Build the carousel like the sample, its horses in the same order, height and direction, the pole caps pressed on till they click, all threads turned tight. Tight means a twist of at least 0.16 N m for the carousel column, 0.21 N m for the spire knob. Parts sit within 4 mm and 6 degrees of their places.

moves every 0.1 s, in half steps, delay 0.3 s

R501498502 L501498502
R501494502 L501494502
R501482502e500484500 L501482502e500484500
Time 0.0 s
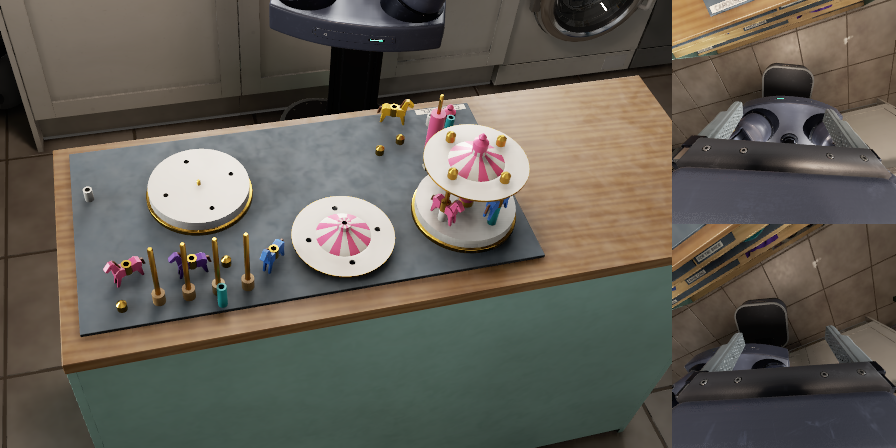C550 R467758644500600500401500512110e455701721 L541741654500600500401500512110e602698700

R502466503e500466500 L500466504e501466502
R502454503e500458500 L500454504e500458500
R499448503e500458500 L502450503e499458498
R501450502e500458500 L501452502e500458500
R501458502e500460500 L501456502e500460500
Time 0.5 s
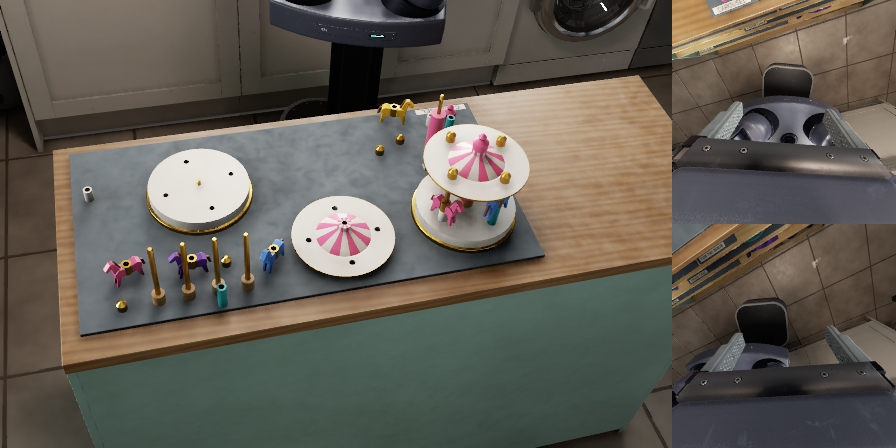C550 R467753644500600500401500512110e455697721 L541736654500600500401500512110e602695700

R501460502e500460500 L501460502e500460500
R501460502e500460500 L502462503e501460502
R502460503e500460500 L502460503e501460502
R502464503e501460502 L501464502e503460501
R501478502e501464502 L501478502e503466501
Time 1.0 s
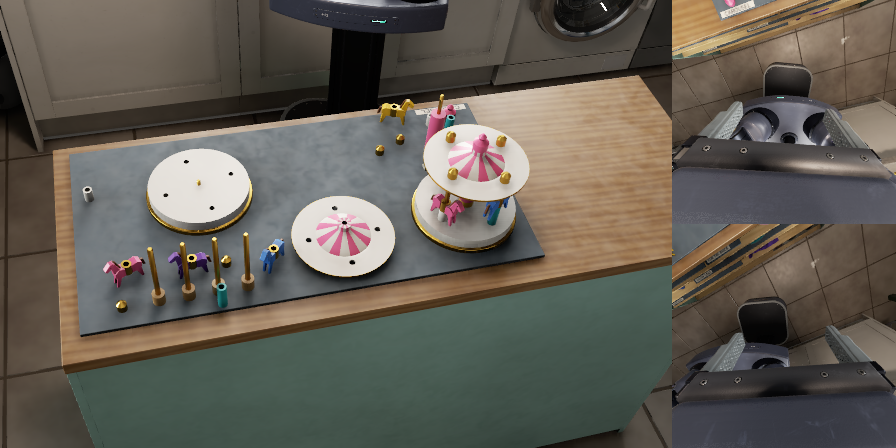C550 R467740643500600500401500512110e455686721 L541724654500600500401500512110e602683700

R501490502e500482500
hold
hold
hold
hold
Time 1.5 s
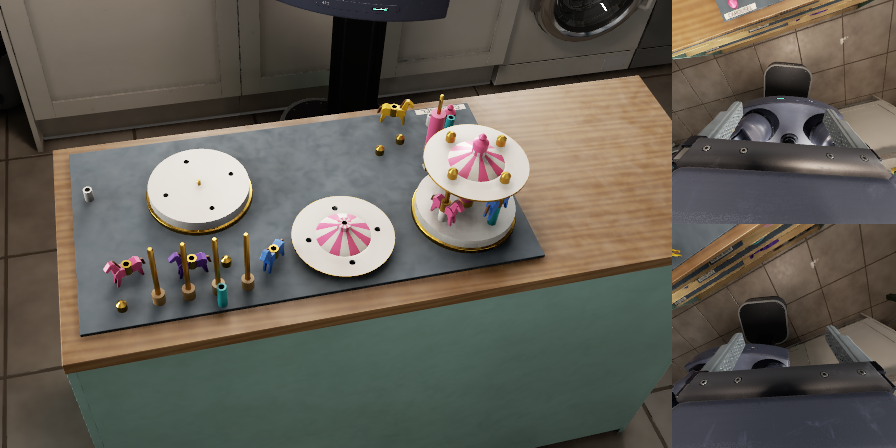C550 R467735644500600500401500512110e455677721 L541718654500600500401500512110e602674700

B500499501
B500496506
B501491514
B502485522
B503480530
L497498502 B503475537
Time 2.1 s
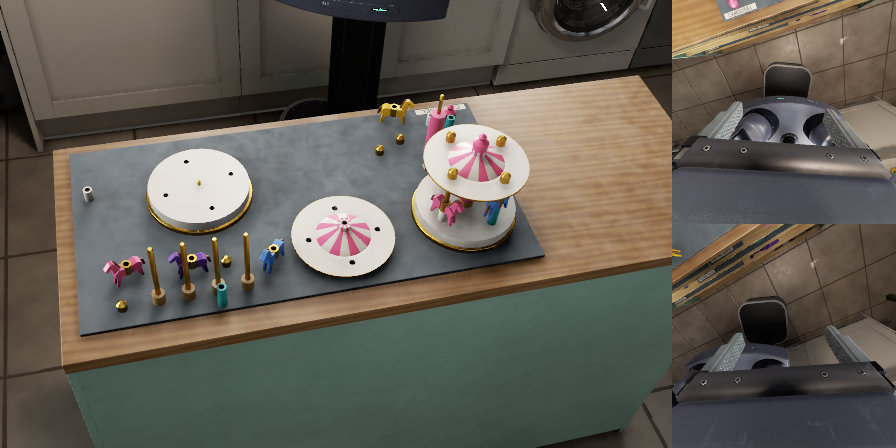C550 R467734643500600500401500511110e454677720 L541718654500600500401500511110e601674701

B504470545
B504466551
B505463557
B506459563
B507454570
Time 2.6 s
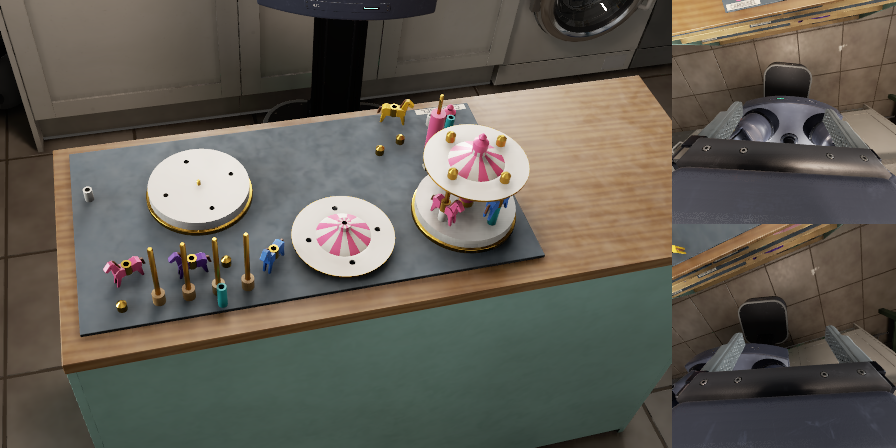C550 R466734635500600500400500499110e444677710 L539717654500600500400500499110e593674708

B508451574
B508449577
B508449577
B509447582
B509446583
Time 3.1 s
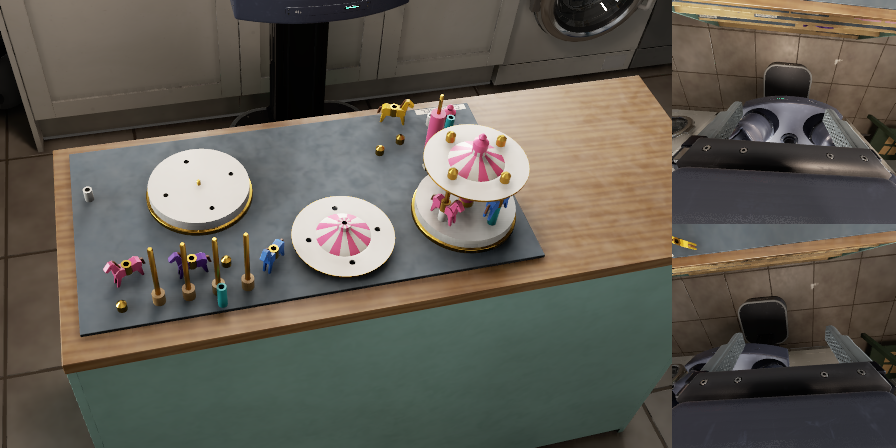C550 R469734618500600500403500474110e429677686 L534717656500600500403500474110e573674721

B509447581
B509446581
B509447580
B508449578
B508451575
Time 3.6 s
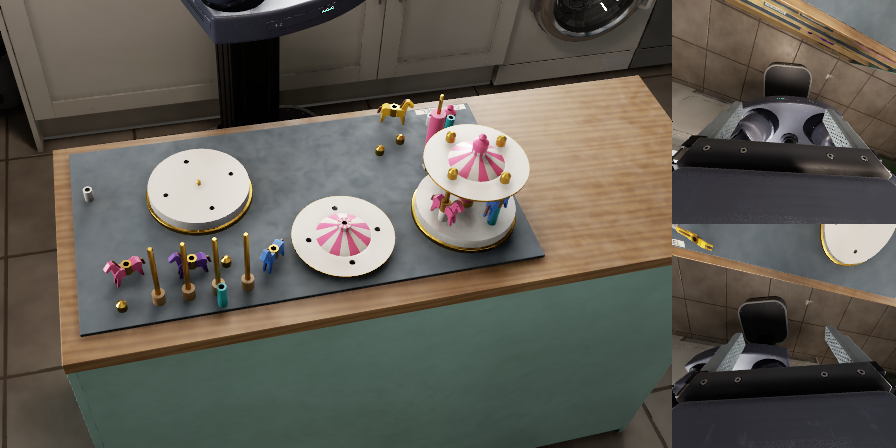C550 R477734599500600500416500446110e419677652 L527717654500600500416500446110e545674729

B507453571
B507456566
B506461560
B505464555
B504468550
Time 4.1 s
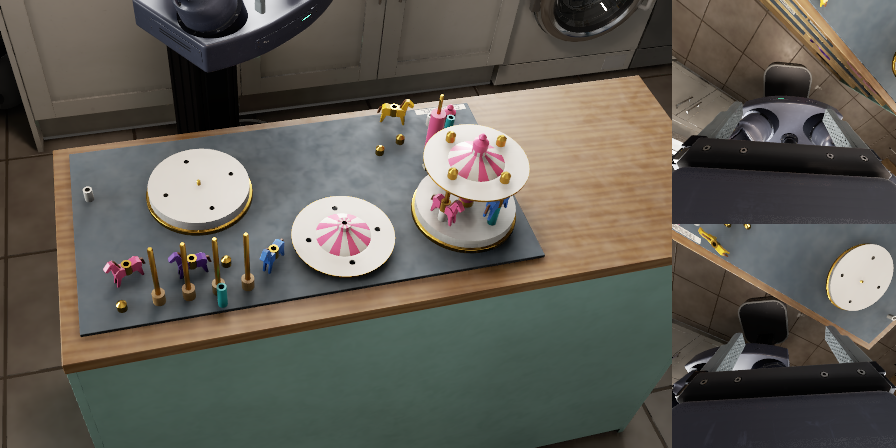C550 R490734584500600500435500424110e419677617 L522717652500600500435500424110e517674728

B503472543
B503477534
B502482526
B501488519
B501493511
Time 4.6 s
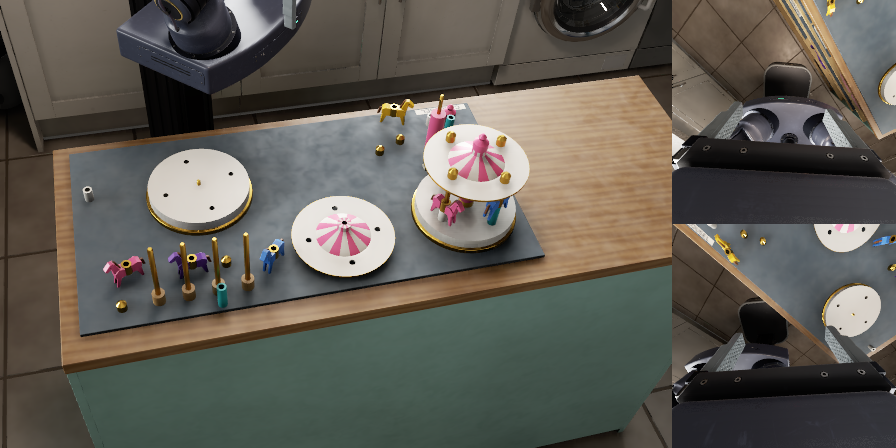C550 R501734576500600500452500412110e425677595 L519717649500600500452500412110e499674723

hold
hold
hold
hold
hold
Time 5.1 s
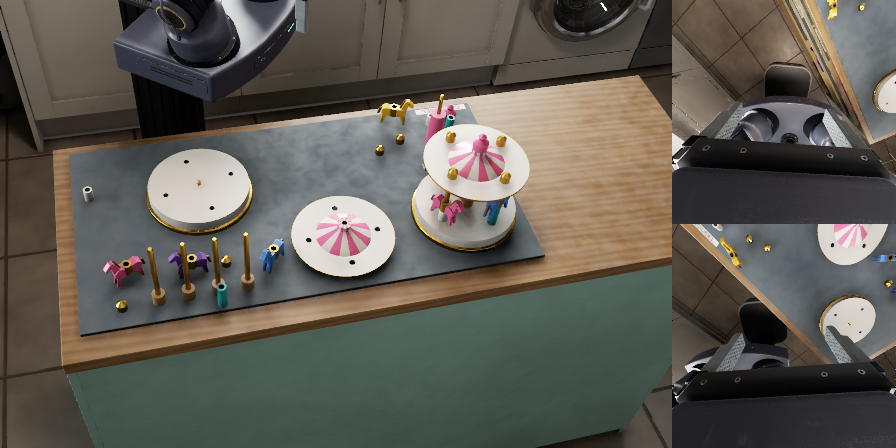C550 R504734575500600500457500410110e427677588 L518717648500600500457500410110e494674721

R508498505499500498460
R521500508499498498460
R543504513498496497460
R565510519497496495460
R585526523498494492460
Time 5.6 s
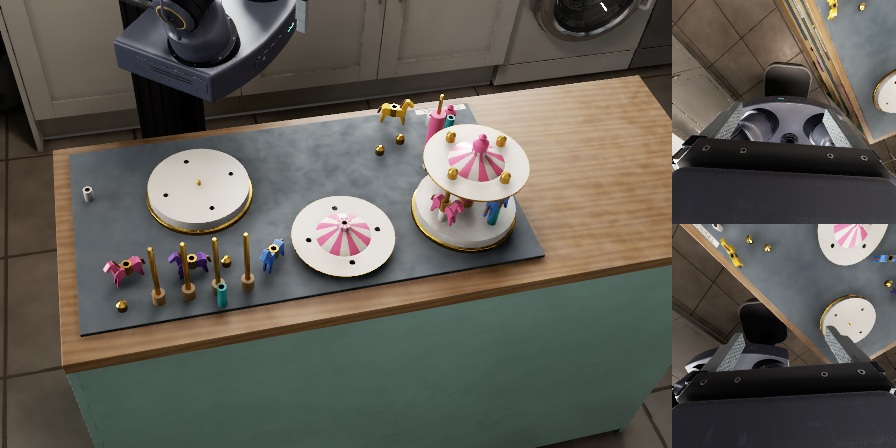C550 R505734575500600500457500410110e428677588 L518717648500600500457500410110e494674721

R597546528498494492460
R602564529498494492500
R602576529496492490500
R602584529496492490500
R599584528496494490500
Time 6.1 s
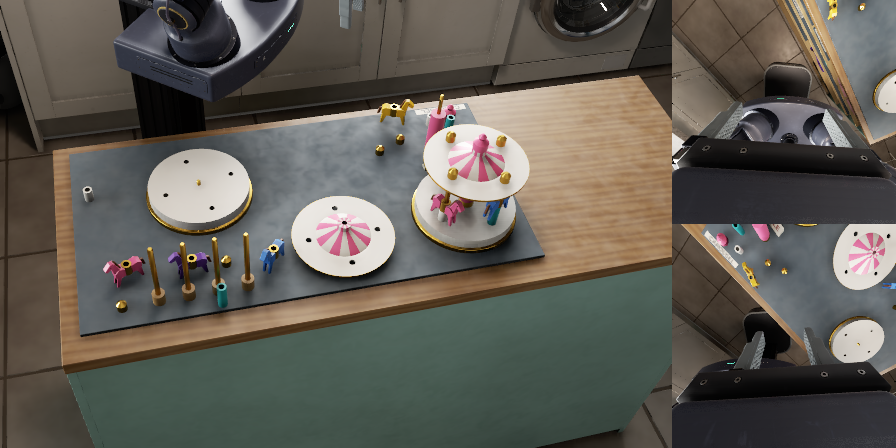C550 R525740580505600498461500408046e443679583 L519717648500600500457500410110e494674721

R602588529496494490500
R601588527496494490500
R589584523496494490500
R576584521498494492500
R553584514499496494500
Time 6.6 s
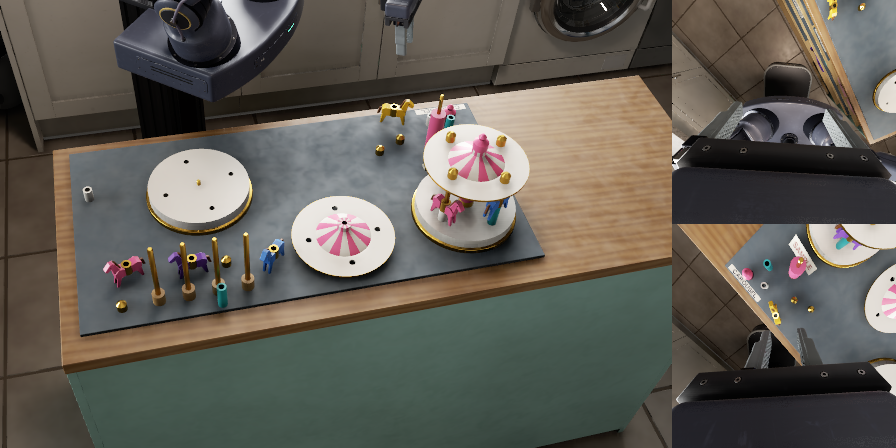C550 R553763587512599496467500406034e470688581 L519717648500600500457500410110e494674721

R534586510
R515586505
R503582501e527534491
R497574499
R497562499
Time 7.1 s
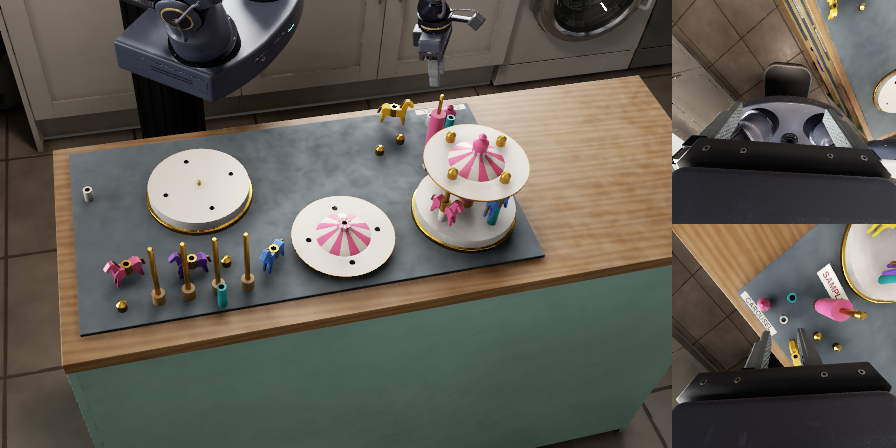C550 R571787592517598495471500404034e489700583 L519717648500600500457500410110e494674721

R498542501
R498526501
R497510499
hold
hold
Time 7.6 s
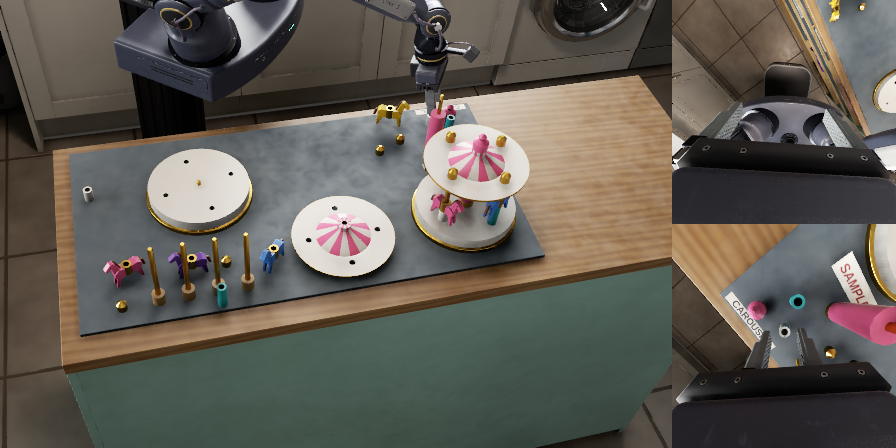C550 R572806592518598495471500404034e496708582 L519717648500600500457500410110e494674721

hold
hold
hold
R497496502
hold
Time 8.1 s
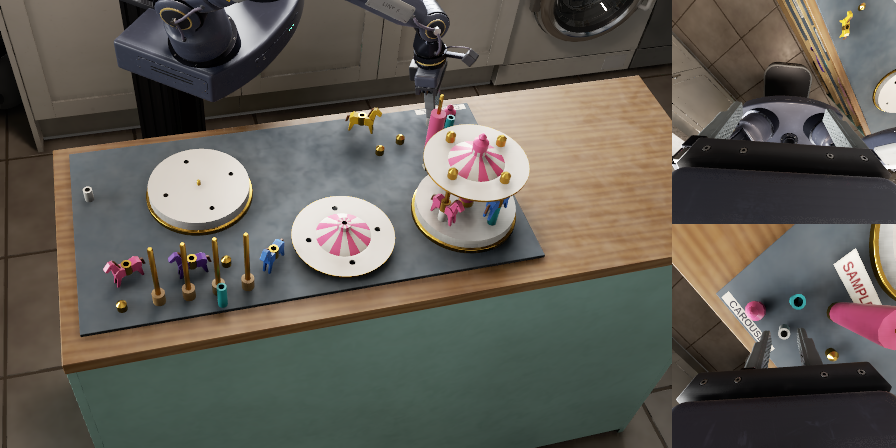C550 R572807592518598495471500404034e496708582 L519717648500600500457500410110e494674721

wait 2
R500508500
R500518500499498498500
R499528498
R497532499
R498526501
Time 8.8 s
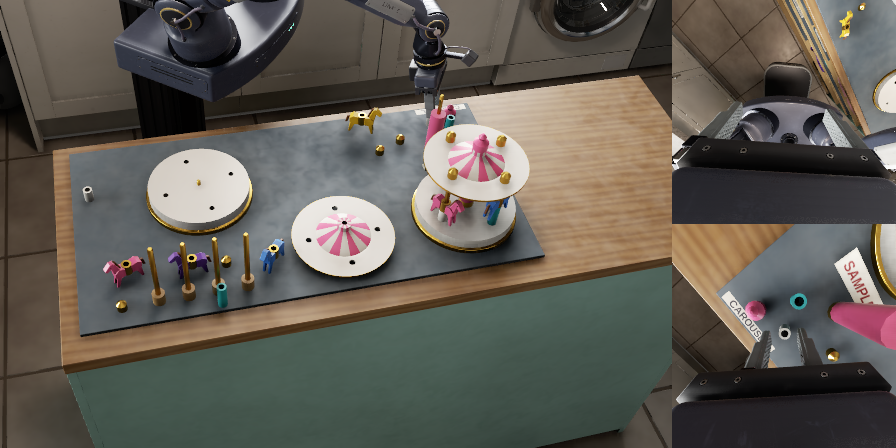C550 R572808592518598495471500404034e496709582 L519717648500600500457500410110e494674721

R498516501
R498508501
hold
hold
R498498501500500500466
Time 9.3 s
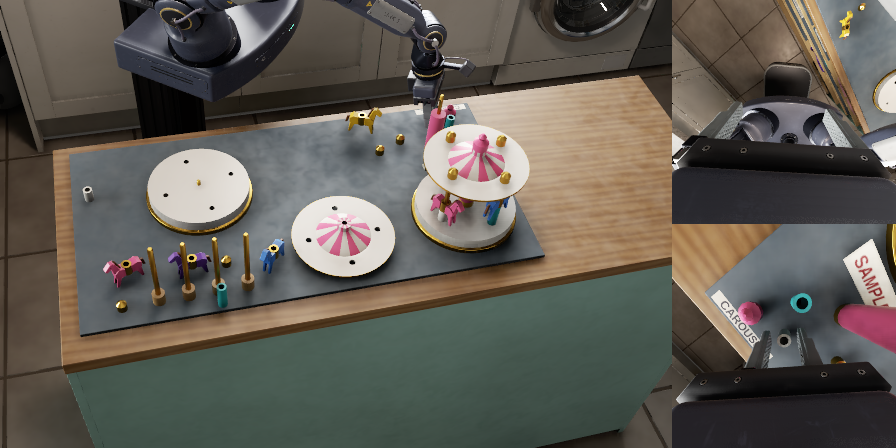C550 R572815592518598494472500404034e499712582 L519717648500600500457500410110e494674721

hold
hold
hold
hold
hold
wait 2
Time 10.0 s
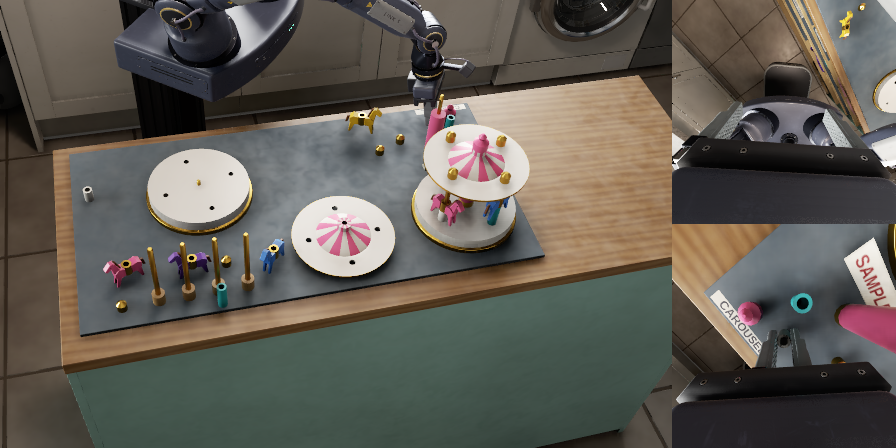C550 R572815592518598494472500404017e499712582 L519717648500600500457500410110e494674721

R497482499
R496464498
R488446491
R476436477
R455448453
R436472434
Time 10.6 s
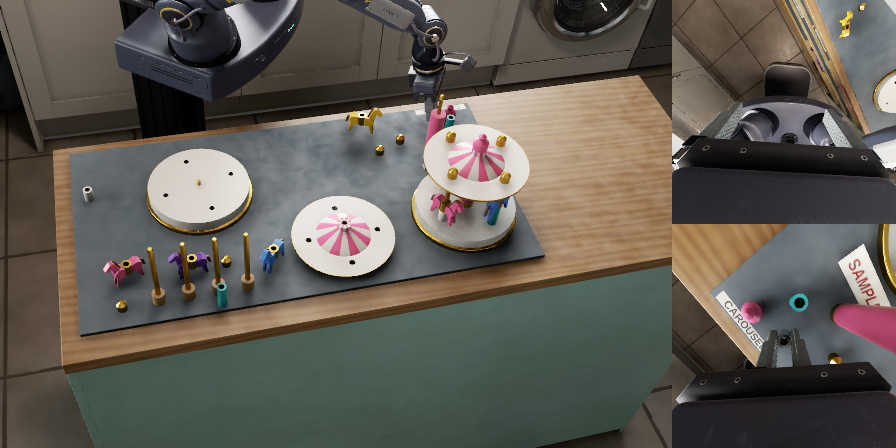C550 R572810592518598494472500404016e497710582 L519717648500600500457500410110e494674721

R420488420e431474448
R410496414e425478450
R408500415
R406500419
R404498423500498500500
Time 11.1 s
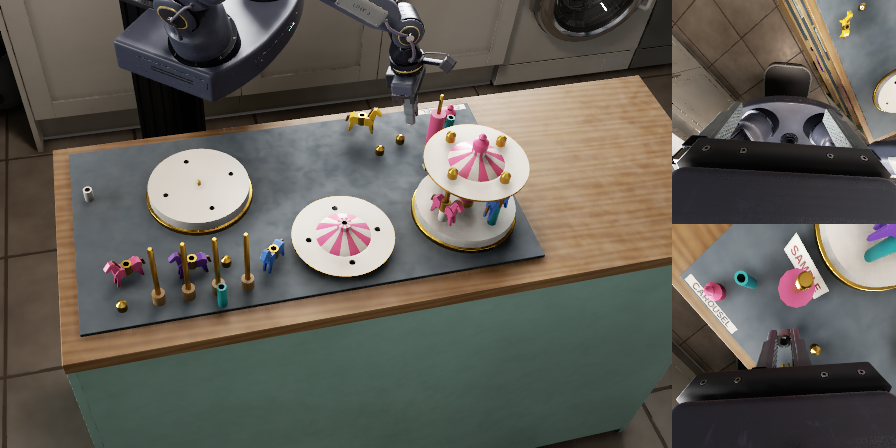C550 R556801575519598494472500404016e482700573 L519717648500600500457500410110e494674721

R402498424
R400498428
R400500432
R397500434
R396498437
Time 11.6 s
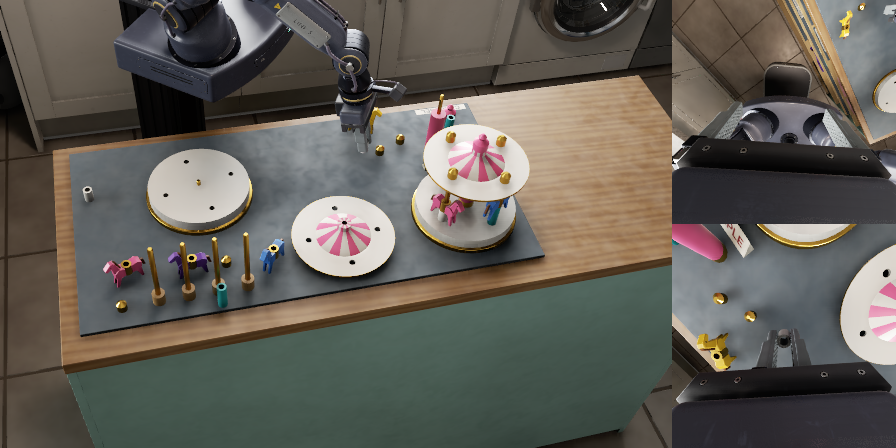C550 R530801553519598495473500404016e460694565 L518717648500600500457500410110e494675721

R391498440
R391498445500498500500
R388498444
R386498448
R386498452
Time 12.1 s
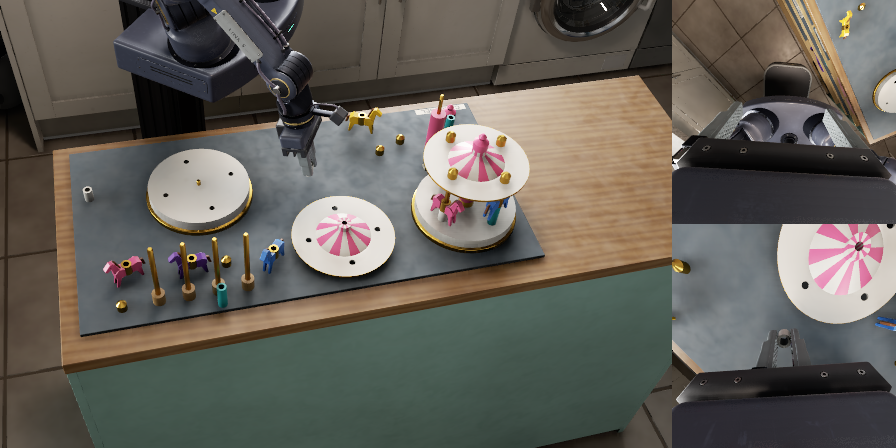C550 R501801535519598495473500404016e441690564 L518717648500600500457500410110e494675721

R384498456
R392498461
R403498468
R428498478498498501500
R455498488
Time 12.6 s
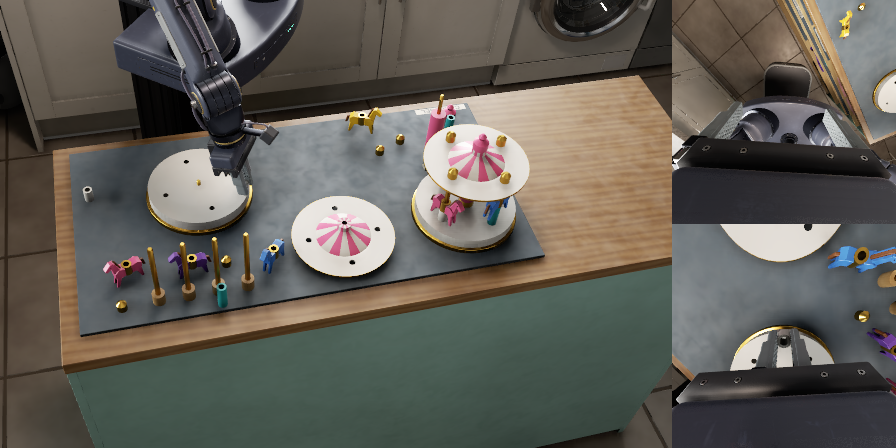C550 R470801522519598495473500404016e426688568 L518717648500600500457500410110e494675721

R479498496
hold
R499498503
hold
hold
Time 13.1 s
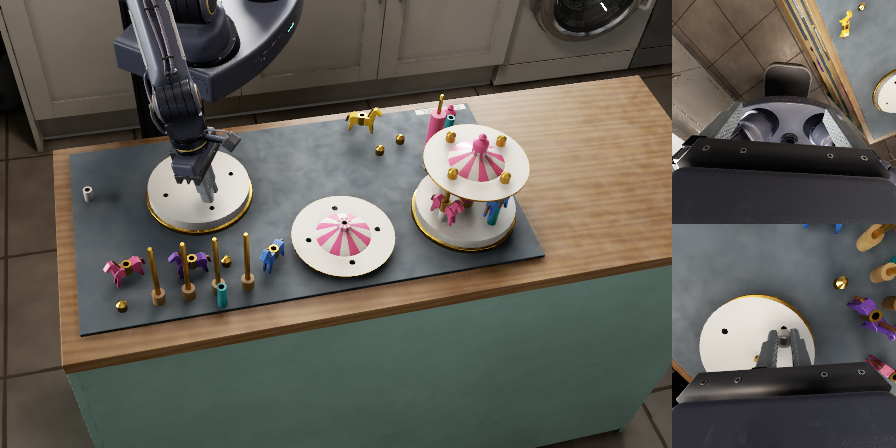C550 R456801517519598495474500403016e422688570 L518717648500600500457500410110e494675721

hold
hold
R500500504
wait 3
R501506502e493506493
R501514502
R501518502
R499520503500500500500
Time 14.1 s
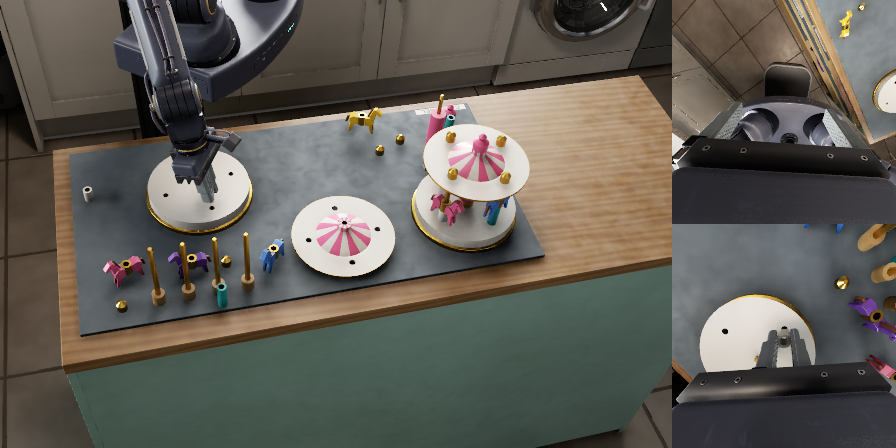C550 R456801517519598495474500403016e422688570 L518717648500600500457500410110e494675721

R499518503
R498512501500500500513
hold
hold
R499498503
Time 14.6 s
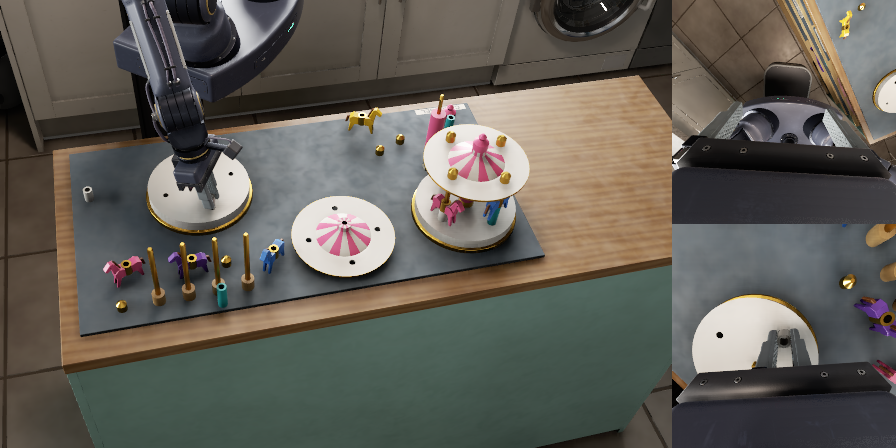C550 R457806517519598495474500403016e421690566 L518717648500600500457500410110e494674721

hold
hold
R499478503
R500458504500500500504
R506448513
R514448527500498500500
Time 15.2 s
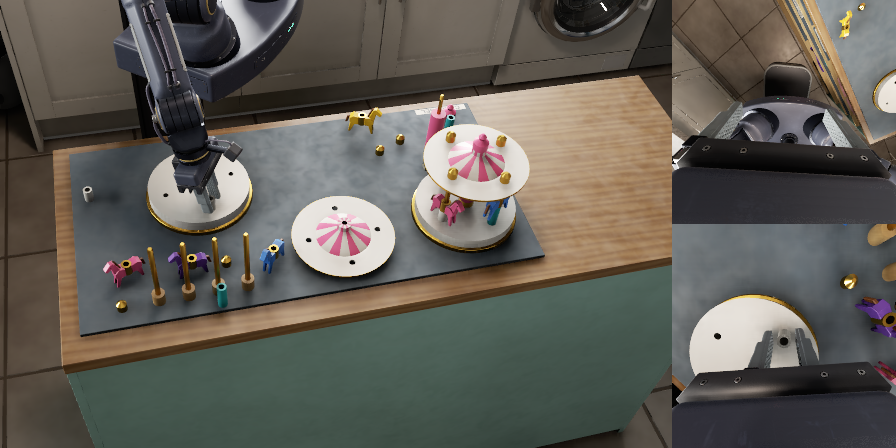C550 R457807517519598495474500403029e421691566 L518717648500600500457500410110e494674721

R534456552501496502500
R554466577500494504500
R569474594500494504500
R580474604502492503500
R586474602502492503500
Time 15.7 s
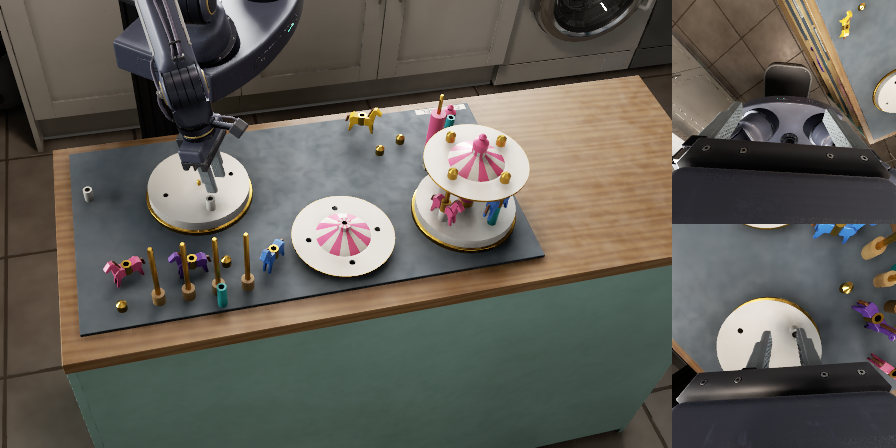C550 R461795523518598496476500403033e422684576 L518717648500600500457500410110e494674721

R589474596500492504500
R591478587501492506500
R595484583503492505500
R599492573502492503500
R601496569502492503500e556532435
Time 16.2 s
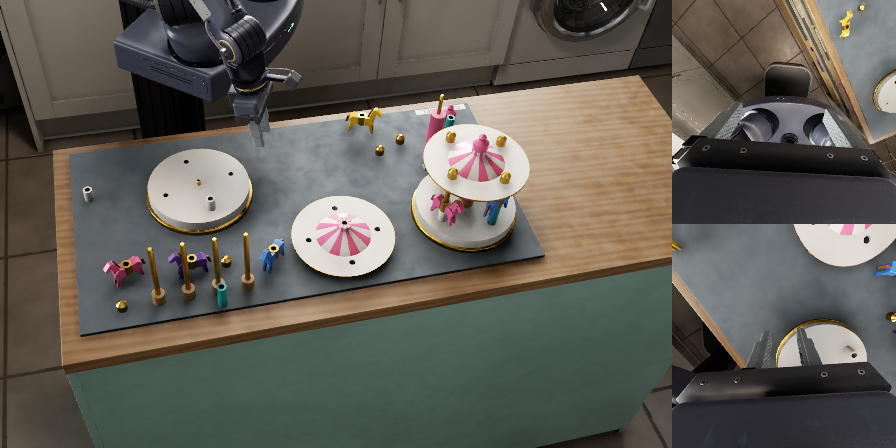C550 R482788548514599497483499402033e425679584 L518717648500600500457500410110e494674721

R602498564502494503500
R605498557500494504500
R610498553500492504500
R614500548501492502500
R617500541501492502500
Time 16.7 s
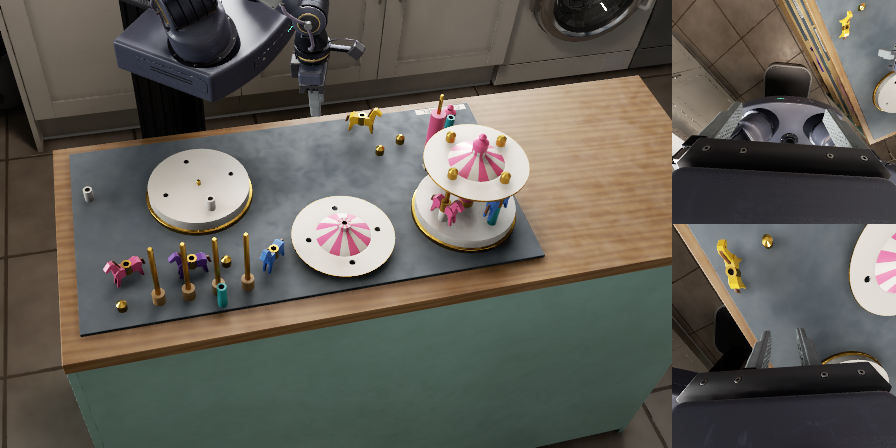C550 R510786568509600499490500400033e438686570 L519717648500600500457500410110e494674721

R621498536500492504500
R621498529500492504500
R624498523499492503500e612564518
R622498515499492503500e609570529
R621500510499492503500e609574544
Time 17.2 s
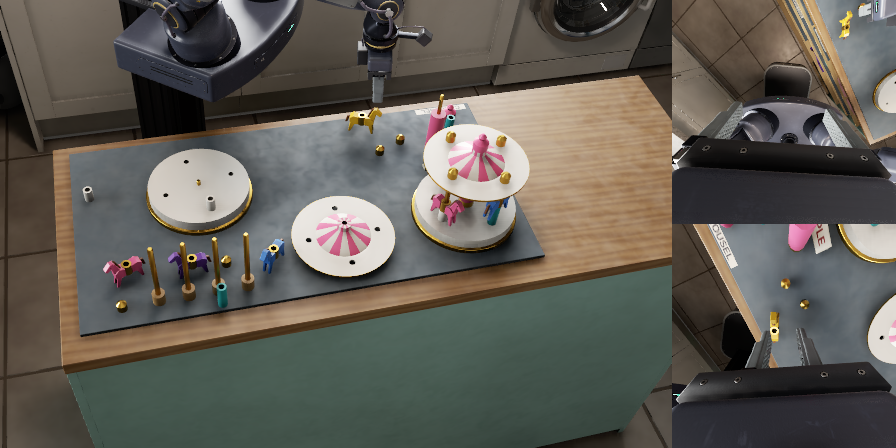C550 R542786580505600500498500400033e468699564 L519717648500600500457500410110e494674721

R606504505499494503500
R580512500498496501500
R548536499
R518560498
R502558496
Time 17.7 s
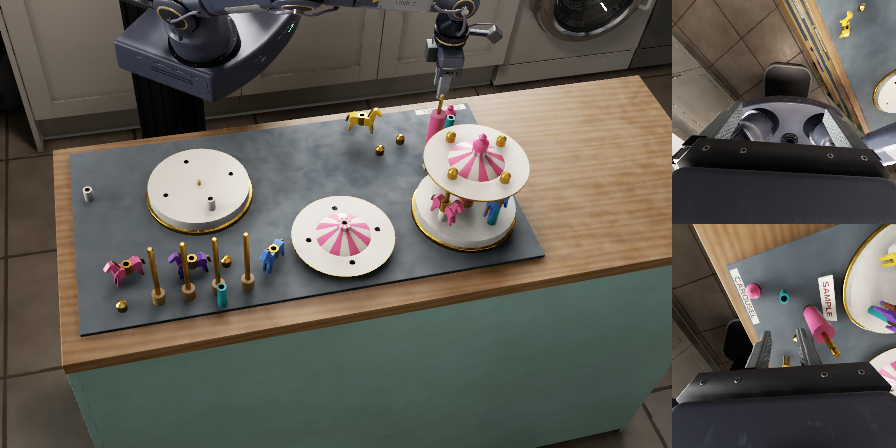C550 R574787584500600501505501400033e497717574 L519717648500600500457500410110e494674721

R498542497
R499520498
R498506501
hold
hold
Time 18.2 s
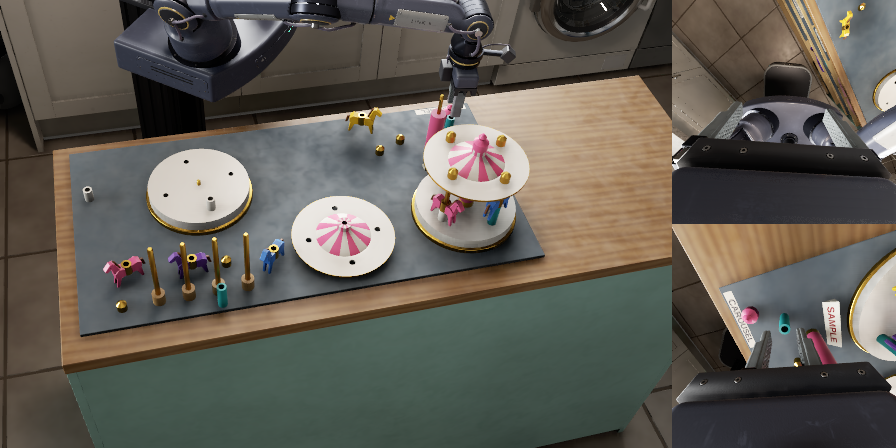C550 R581800584500600500506500400033e504726577 L519717648500600500457500410110e494674721

hold
hold
R497498499
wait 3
R496516500
R496530500
R496534500
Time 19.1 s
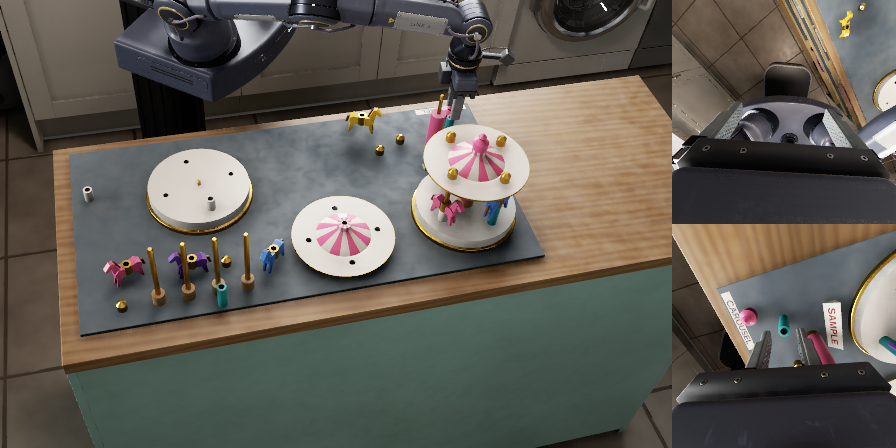C550 R581801584500600500506500400033e504727577 L519717648500600500457500410110e494674721

R497528499
R498514501500498500500
hold
R498498501
R498498501500500500466
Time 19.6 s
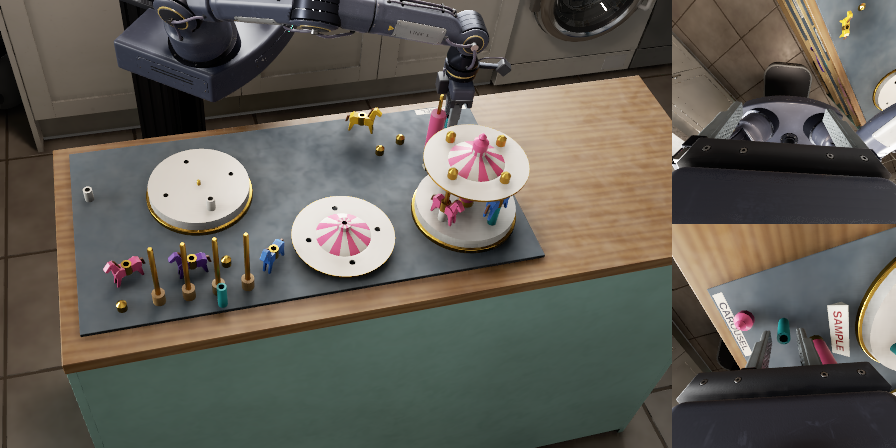C550 R581807584500600500505500400033e505729576 L519717648500600500457500410110e494674721

hold
hold
hold
hold
hold
hold
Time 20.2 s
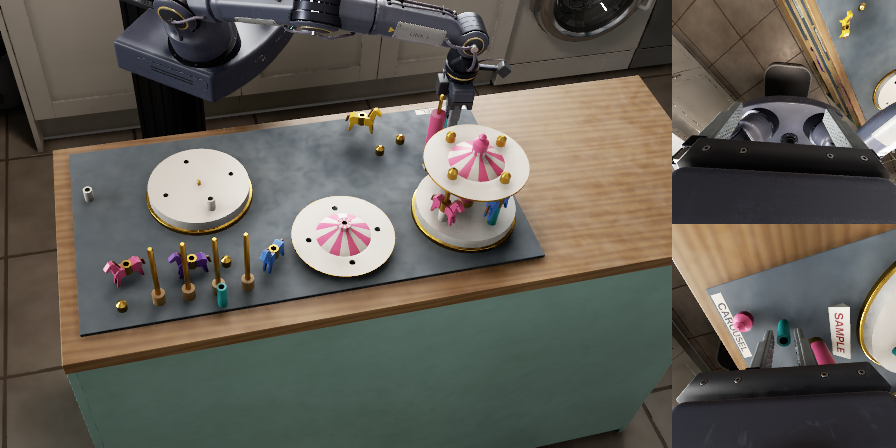C550 R581808584500600500506500400019e505730576 L519717648500600500457500410110e494674721

hold
R497482499
R497462499
R497436502e491480501
R494422501
R478430499
R457452498
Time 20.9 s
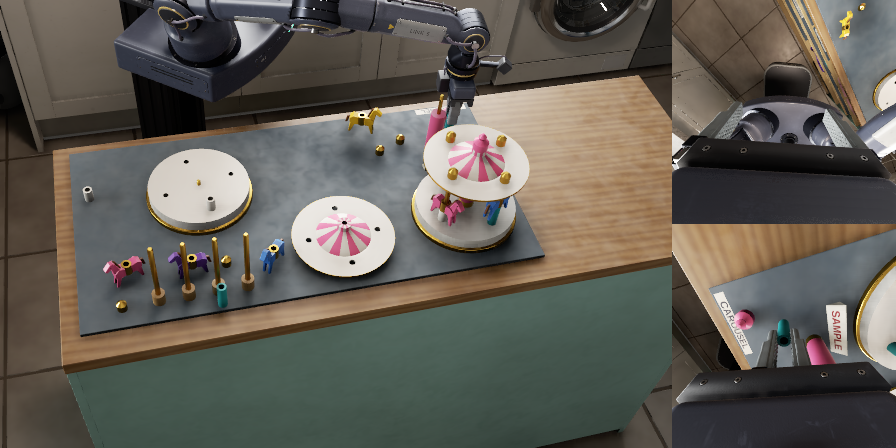C550 R581804584500600500506500400016e504728576 L519717648500600500457500410110e494674721

R426472494
R399482489
R383490485
R376494482e401444457
R374498478e399450466
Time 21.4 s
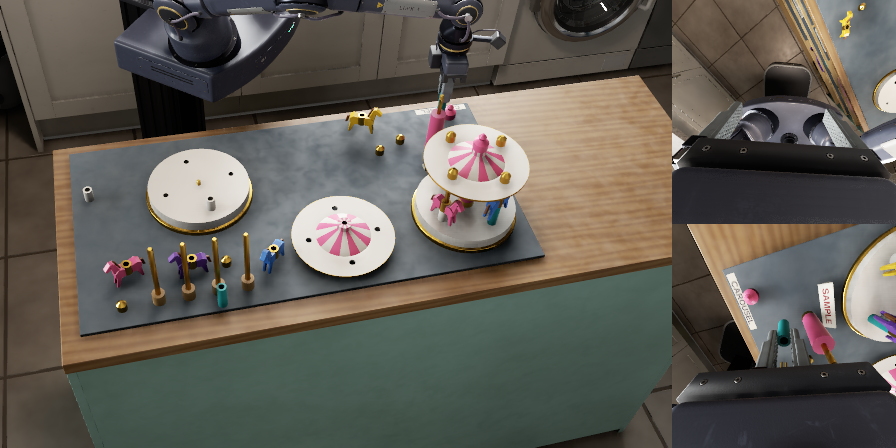C550 R572790583500600500506500400016e495716572 L519717648500600500457500410110e494675721

R377498475501498502500e399452477
R379498471e399454489
R381498467e400458498
R381500463
R386500459
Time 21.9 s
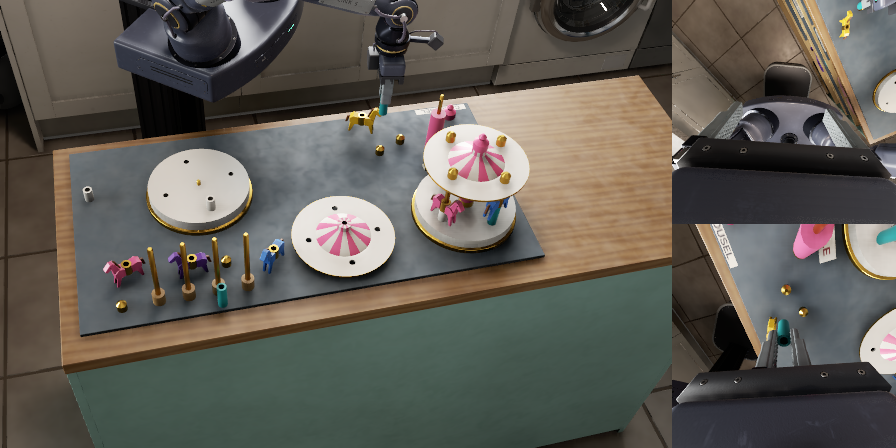C550 R539788578500600500507500400016e468700562 L519717648500600500457500410110e494674721

R388502456500498500500
R389504453
R389508448
R390510443
R392512439
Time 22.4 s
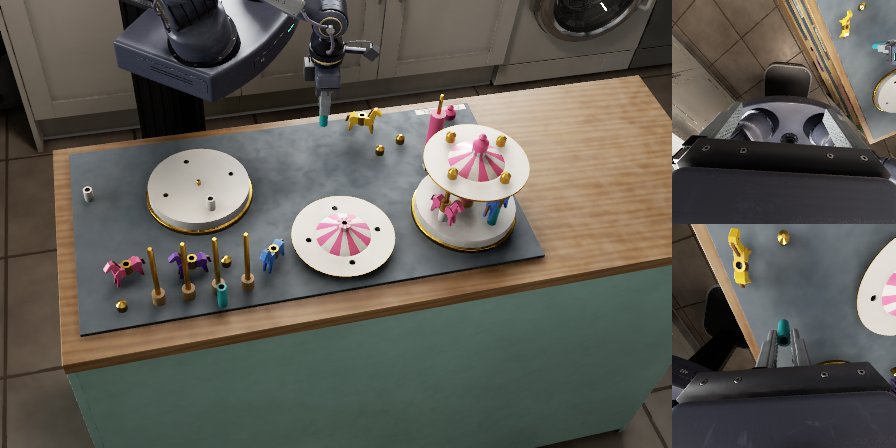C550 R508789567500600500508500400016e441689566 L518717648500600500457500410110e494674721

R396514437
R403512437
R416510443498498501500
R438508456
R463504474
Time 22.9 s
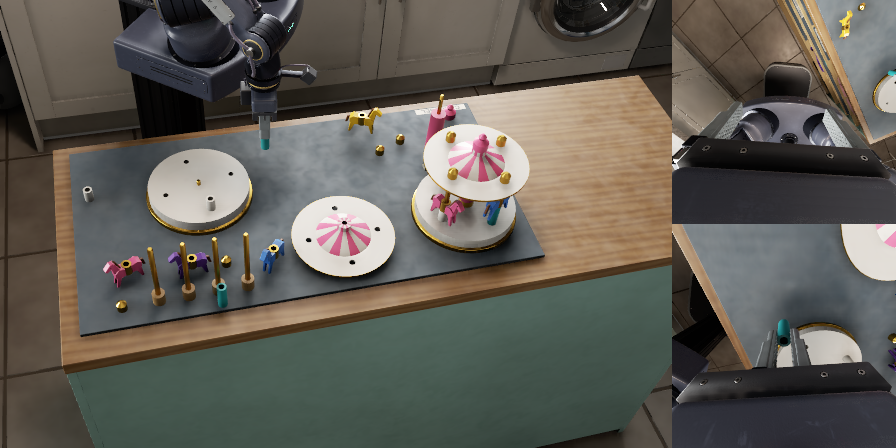C550 R478792551501600501508500400016e426682579 L519717648500600500457500410110e494674721

R482500490
R495498499
hold
hold
hold
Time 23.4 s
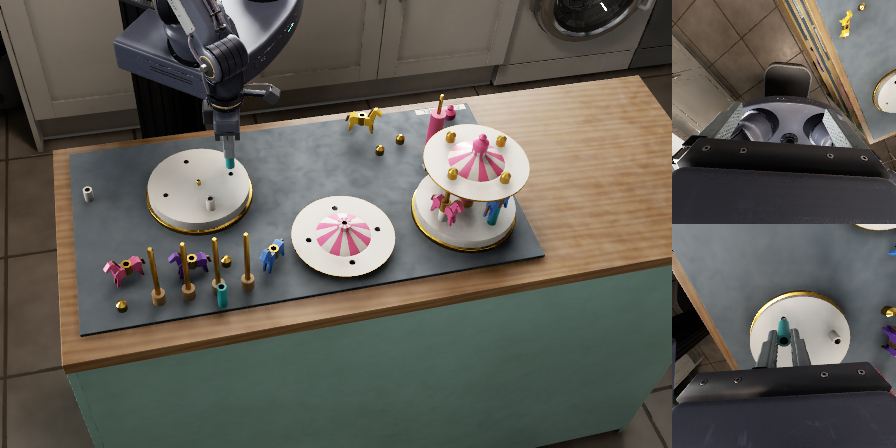C550 R464794540500600500509500400016e424681581 L518717648500600500457500410110e494674721

hold
R502498503
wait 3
R499508503
R499516503
R499520503
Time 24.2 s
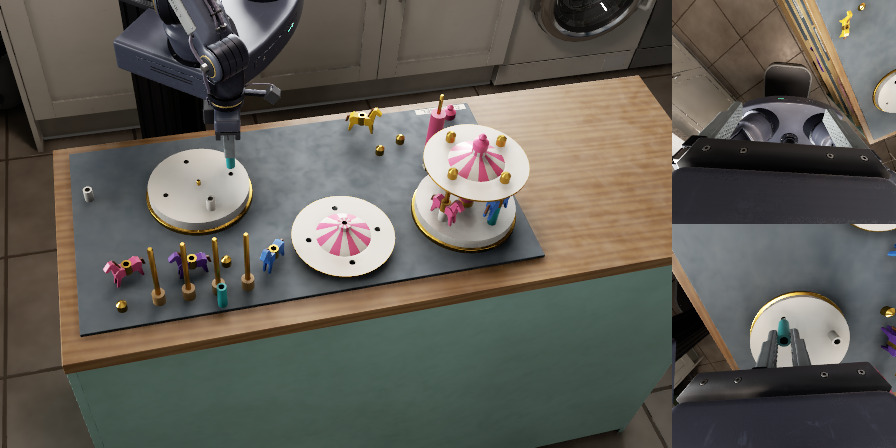C550 R464794541500600500509500400016e424681581 L518717648500600500457500410110e494674721

R498520504
R498518504
R498512501500500500513
hold
hold
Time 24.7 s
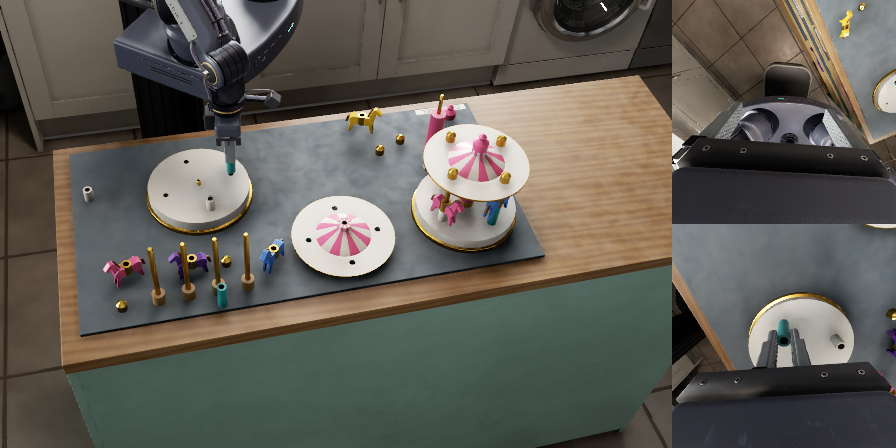C550 R464798541500600500509500400016e424682577 L518717648500600500457500410110e494674721

R499500503
hold
hold
hold
R498484501
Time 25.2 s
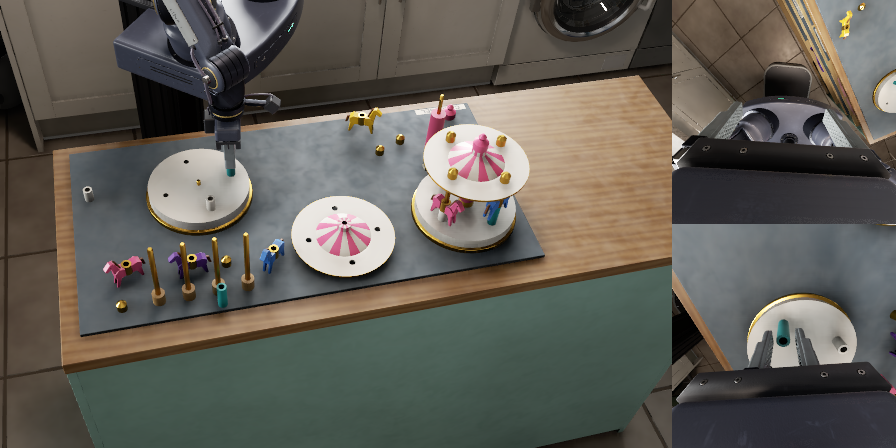C550 R464800541500600500509500400029e425683576 L518717648500600500457500410110e494674721

R498470501
R499466503
R495474503500500500505
R480484498
R461494493
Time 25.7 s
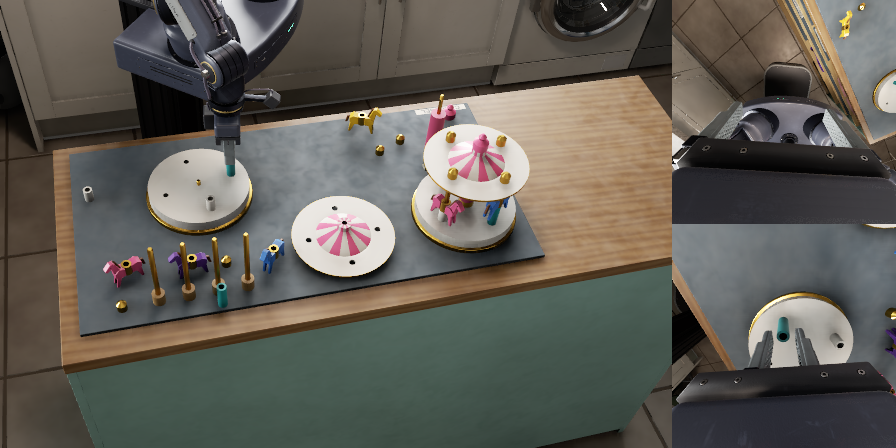C550 R464796541500600500509500400029e424682578 L518717648500600500457500410110e494674721

R430500489
R403502484
R385506481500502500500
R380512480
R377522479
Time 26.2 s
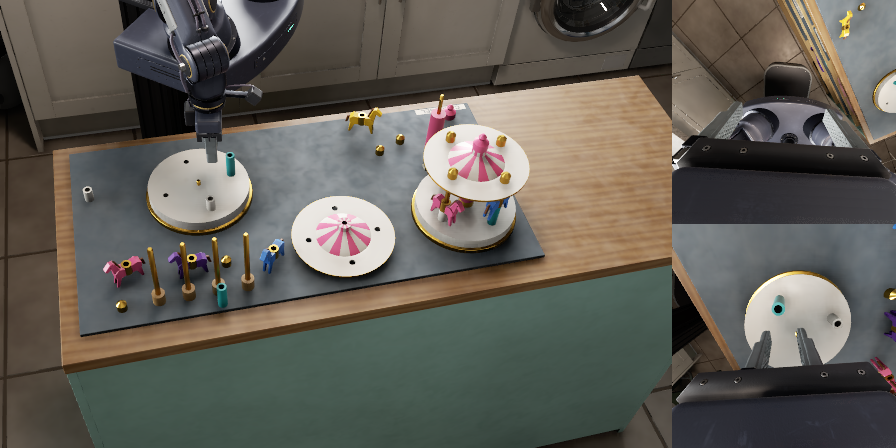C550 R453794538500600500509500400034e423679584 L519717648500600500457500410110e494674721

R380528480500502500500
R377532479e474520465
R381532479e465526463
R387530480e464528464
R398526483e464528468
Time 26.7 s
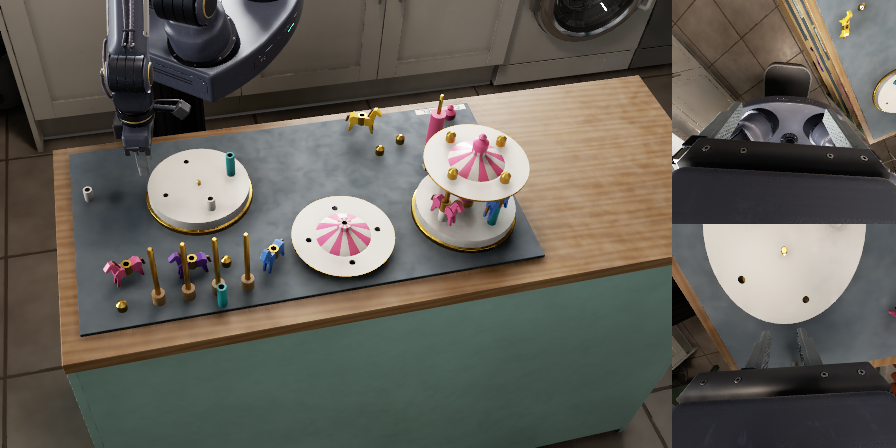C550 R420800532501600501507501400034e421680583 L518717648500600500457500410110e494674721

R430518489
R459510495498502501500
R480504498
hold
hold
